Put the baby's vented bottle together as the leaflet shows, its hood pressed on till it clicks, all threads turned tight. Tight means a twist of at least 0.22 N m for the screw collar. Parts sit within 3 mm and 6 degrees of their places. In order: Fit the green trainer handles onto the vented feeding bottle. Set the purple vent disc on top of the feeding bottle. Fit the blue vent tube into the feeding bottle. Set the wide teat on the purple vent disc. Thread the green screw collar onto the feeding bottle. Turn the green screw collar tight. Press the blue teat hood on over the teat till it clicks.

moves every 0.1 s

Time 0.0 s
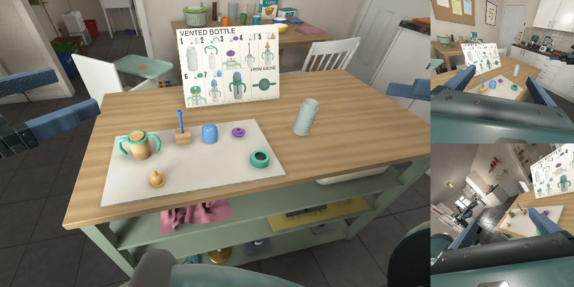C543 R572539321412507547545543578110e607599257 L453536317562506578578506437110e409603248 E486543

hold
R500497500 L500497500
R500490500e500491500 L500490500e500491501
R500483500e499483499 L500484500e501483498
R500482500e498480499 L500482500e501481497
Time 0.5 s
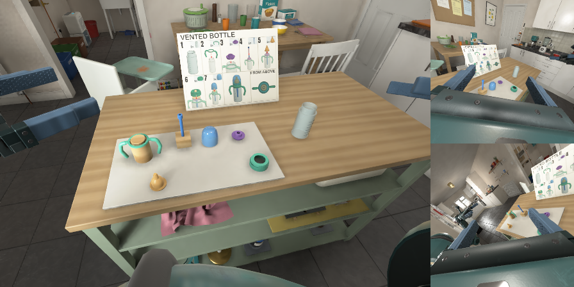C543 R572538321412506547545543578110e608600257 L453536317562506578578506437110e409604249 E486543

R500487500e499486499 L500486500e501486498
R500494500
hold
hold
hold
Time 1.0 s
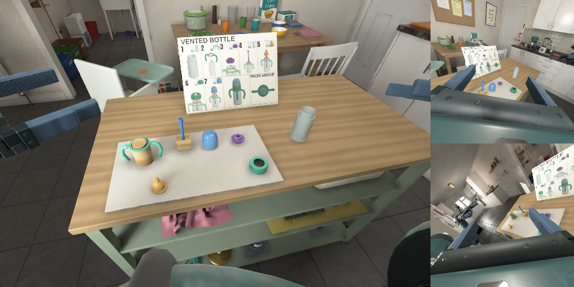C543 R572539321412507547545543578110e607599257 L453536317562506578578506437110e409603248 E486543

hold
hold
B500498500
B501494501
B502490501
B503487501
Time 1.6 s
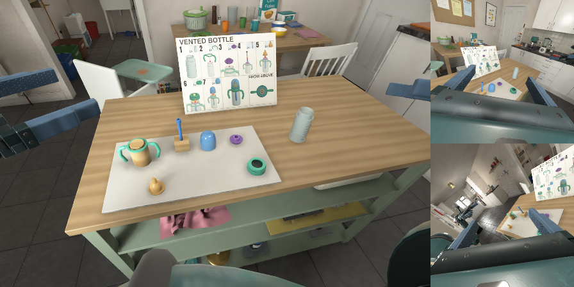C543 R572539321412507547545543578110e607599257 L453536317562506578578506437110e408603248 E486543

B504483502
B504480503
B504477503
B505474502
B506470503
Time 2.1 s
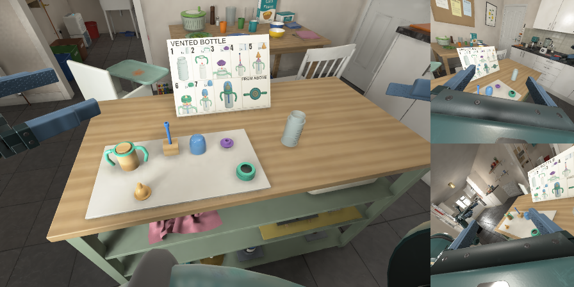C543 R572539321412507547545543578110e608599257 L453536317562506578578506437110e409603249 E486543

B507468503
B507466504
B507465504
B507463504
B508461504
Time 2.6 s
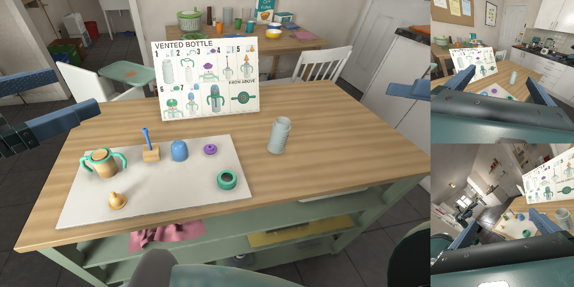C543 R572539321412507547545543578110e606599256 L453536317562506578578506437110e407603248 E486543

B508460504
B508460505
B508461505
B508461504
B508461504
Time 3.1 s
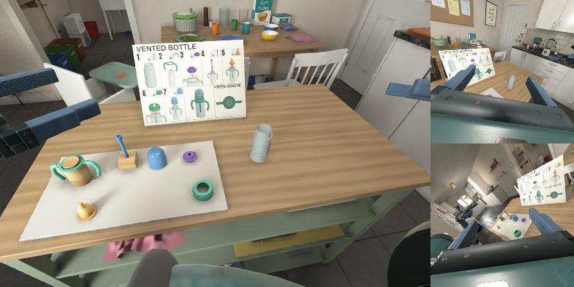C543 R572539321412507547545543578110e606599256 L453536317562506578578506437110e407603248 E486543

B508463504
B507464504
B507466504
B506468504
B506470503
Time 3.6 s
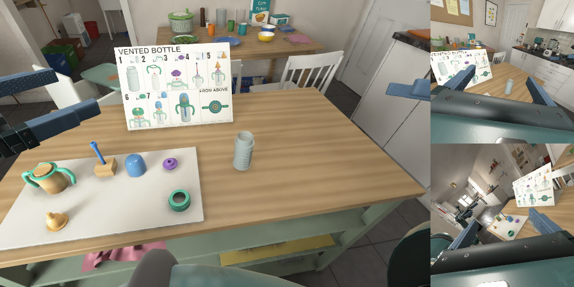C543 R572539321412507547545543578110e606599256 L453536317562506578578506437110e407603248 E486543

B505472503
B505476502
B504480502
B504483502
B503486502
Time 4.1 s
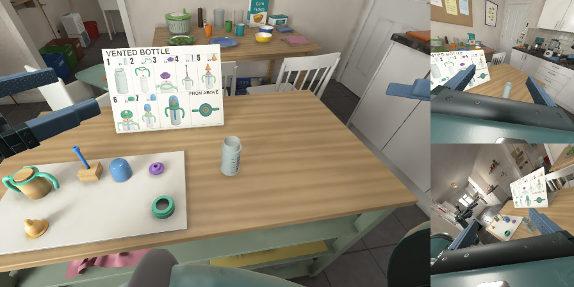C543 R572539321412507547545543578110e607599257 L453536317562506578578506437110e408603248 E486543

B502490501
B501494500
hold
hold
hold
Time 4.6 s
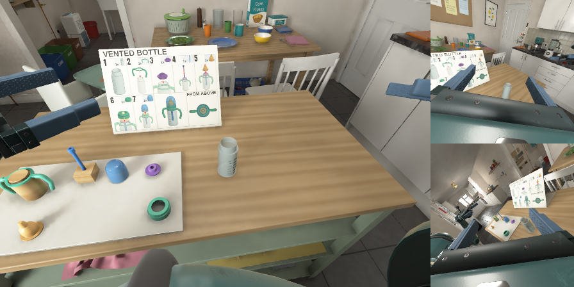C543 R572539321412507547545543578110e608599257 L453536317562506578578506437110e409603248 E486543

E509499
E532494
E564489
E591484
E601483
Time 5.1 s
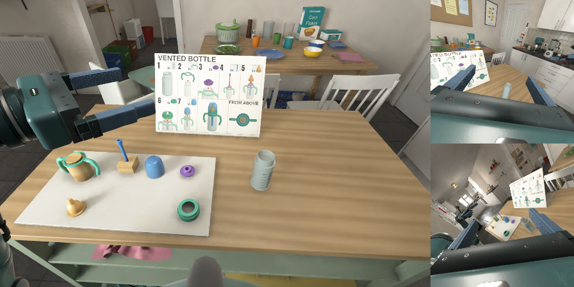C541 R594540300427507569564543564110e611600229 L478537327580506559559506419110e417604272 E501541

E588485
E558490
hold
hold
hold
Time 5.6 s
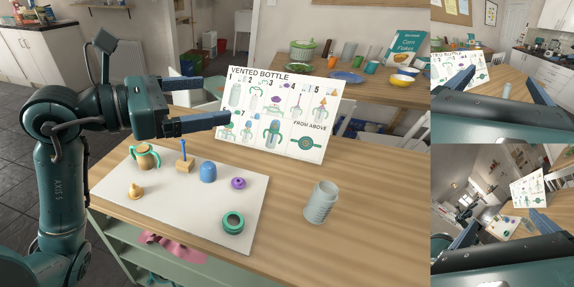C538 R608541274447507585578543545110e607601201 L503538330593506537536506407110e430605292 E516538

hold
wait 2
R498508507501498499490
R495516515502496498500
R493524522503493497500
R491530526504491496500
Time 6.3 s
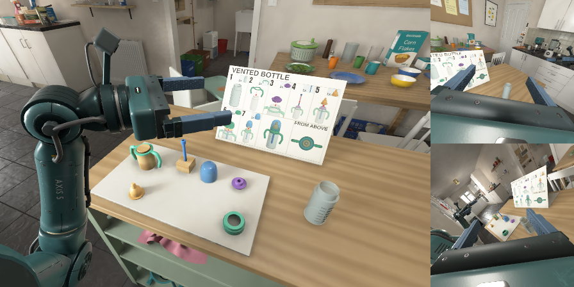C538 R607547279443506582576540551100e605603203 L503538330593506537536506407110e430605292 E516538

R490535530505488496500
R489537533506486495500
R490539534507485494500
R490539533507484494500
R491538533507484493500
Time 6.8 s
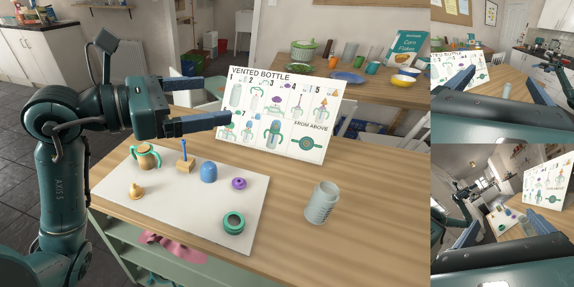C538 R602566296424503565563526573100e602607214 L503538330593506537536506407110e430605292 E516538

R491537533507485493500e502498534
R492538534507485493500e502496538
R492537534507484494500e508490535
R493538534507485494500e514484533
R495537533506487494500e515480532
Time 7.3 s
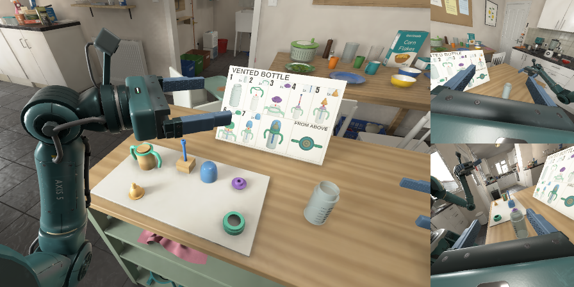C538 R598586314409505541542509590100e606603233 L503538330593506537536506407110e430605292 E516538

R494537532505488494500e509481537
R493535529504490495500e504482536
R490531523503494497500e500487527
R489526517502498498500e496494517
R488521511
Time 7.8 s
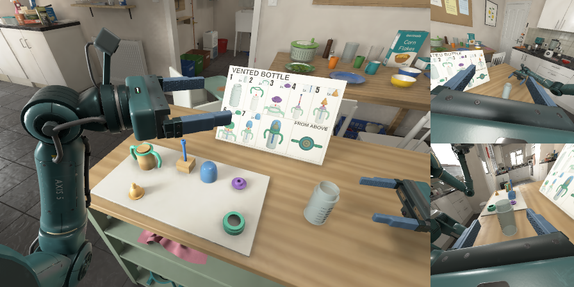C538 R593604328404508528528500596100e607595249 L503538330593506537536506407110e430605292 E516538

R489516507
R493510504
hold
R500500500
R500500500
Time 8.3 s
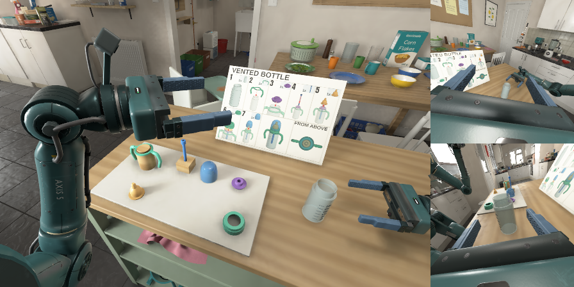C538 R590608330404509528528500596100e605596250 L503538330593506537536506407110e430605292 E516538

hold
hold
R491506502500500500484
R482513505
R477515506
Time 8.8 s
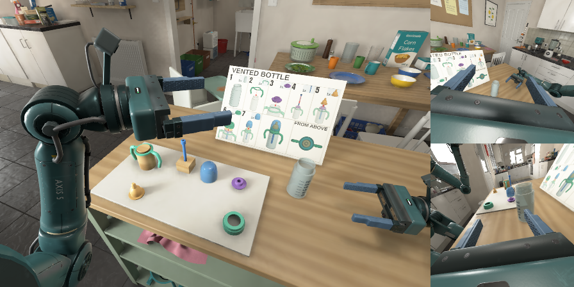C538 R586611331404509528528500596086e604597250 L503538330593506537536506407110e430605292 E516538

R477512506
R477510506
R478507506
R480504506
R482502506
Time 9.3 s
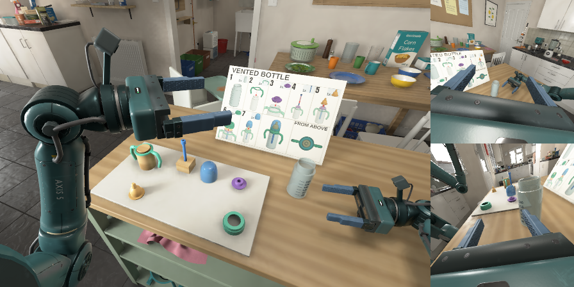C538 R575615334404509528528500596084e598601250 L503538330593506537536506407110e430605292 E516538

R489501503
R496500501
hold
hold
R502500510500503500516
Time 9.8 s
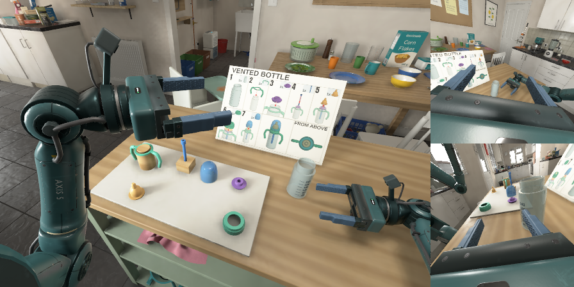C538 R572615335405509529529500596084e597602251 L503538330593506537536506407110e430605292 E516538

R505499521500507500500
R508498528500510500500
R510498529500512500500
R506499528500510500500
R498499526500507500500
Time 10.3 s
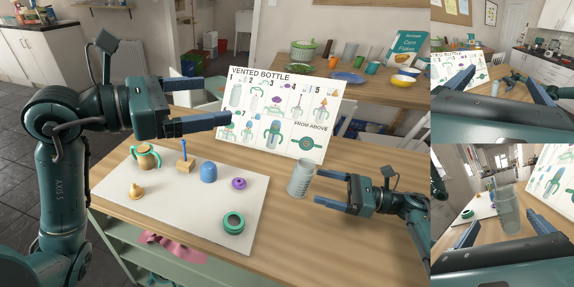C538 R575615350411508544544500590100e596599256 L503538330593506537536506407110e430605292 E516538

R487500521500504500500
R480501516
R477502513
R480501511
R487501506
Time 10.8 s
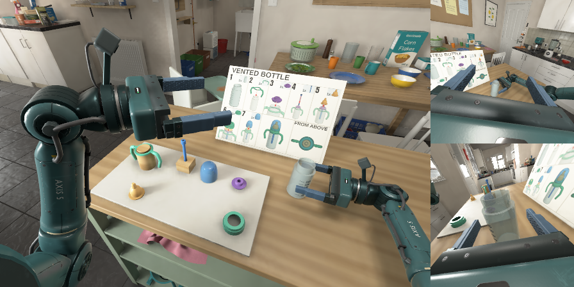C538 R565615357412508546547500588100e591598262 L503538330593506537536506407110e430605292 E516538

hold
hold
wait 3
R500500500500500500460
R500500500500500500460
R500500500500500500460
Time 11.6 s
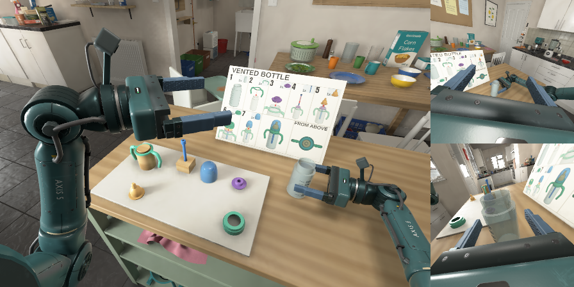C538 R565615357412508547547500588088e590598262 L503538330593506537536506407110e430605292 E516538

R500500500500500500460
R500500500500500500467
hold
hold
hold
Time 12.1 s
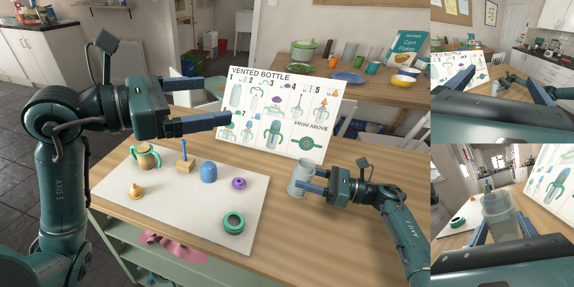C538 R565615357412508547547500588059e590598262 L503538330593506537536506407110e430605292 E516538

hold
hold
R496494496500501499500 L494506506499500502500
R492487490500502499500e497515481 L487514513498500504500
R486486483500506500500 L481520519497500506500
R481489477500511500500 L477524523497500507500
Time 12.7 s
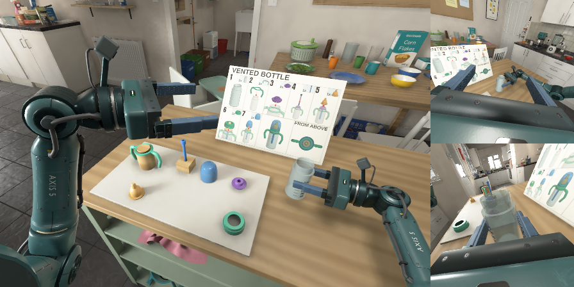C538 R561611352415510552552500585059e589604254 L497544336592513536536505407110e426605290 E516538

R478493473501515500500 L473529527496499509500
R478494472501517500500 L469531530495499511500
R477497472501516501500 L467532532494499513500e480489502
R477499472501514501500 L468532532494499514472e482487505
R479502473501510501500 L468532532493499514500e482485507
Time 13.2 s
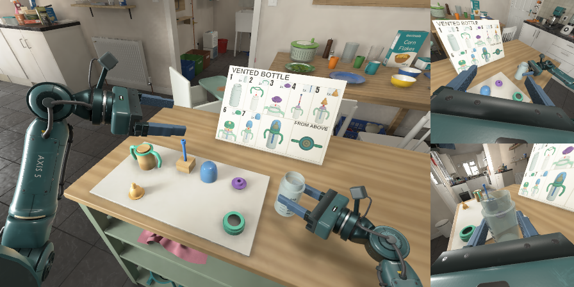C538 R549609337433509574574500567059e581616225 L481561352586536535536504407099e416600289 E516538

R482504477500505500500 L467531532493499514500e483483508
R486509483 L466531533493499514500e484482510
R491512489 L467530532494499514500e487481511
R495512494 L466530532494499514500e489481512
R498511498 L466530532494499514500e492481514
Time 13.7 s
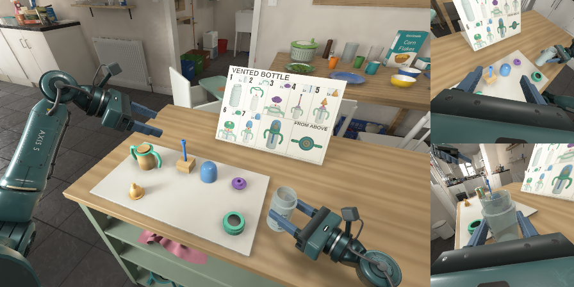C538 R544614330435509575576500565059e576618215 L463577369574561530536501407082e408591294 E516538

R499507500 L466530532494499513500e495482515
R500504500 L466529533494499512500e498482515
R500504500500500500500 L468528531496499510500e501484514
L471528528497499508500
L478527522498499505500
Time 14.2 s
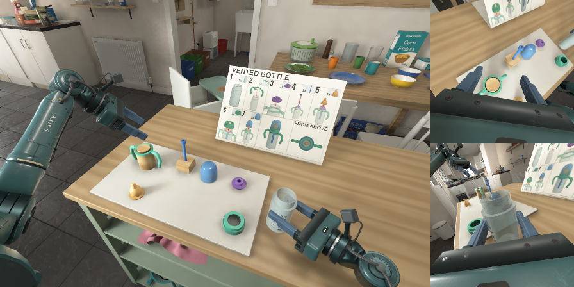C538 R544615331435508576576500565059e575618215 L447592385561575524537500407082e408582302 E516538

L484525516
L491522510500499501500
L495518507
L498512503
hold
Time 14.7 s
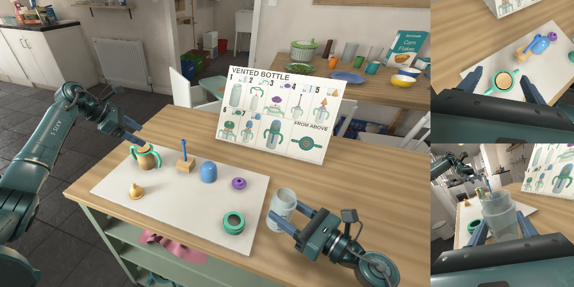C538 R544615331435508576576500565059e575618215 L443601389560576524538500407082e409582303 E516538

hold
hold
L500501501
hold
hold
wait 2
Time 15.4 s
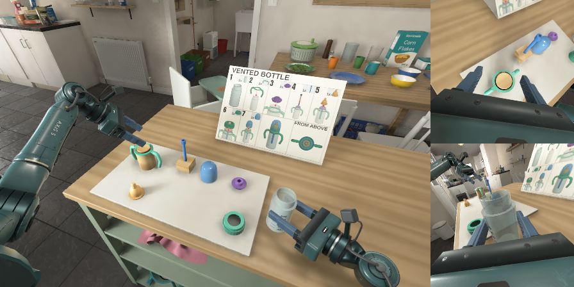C538 R544615331435508576576500565059e575618215 L443602389560576525538500407082e409582303 E516538

L503507496
L504515493
L503519494
L502518498
L501518499
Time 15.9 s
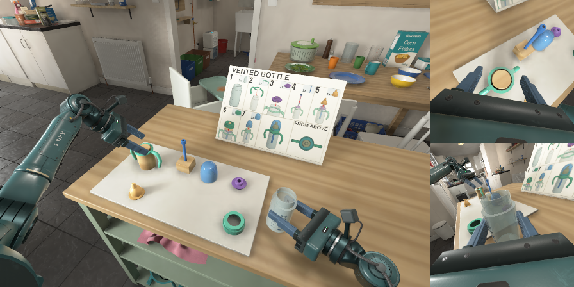C538 R544615331435508576576500565059e575618215 L444609387560576525538500407082e408585300 E516538

L500517500
L500511500
Le503503500
hold
L500500501500500500470
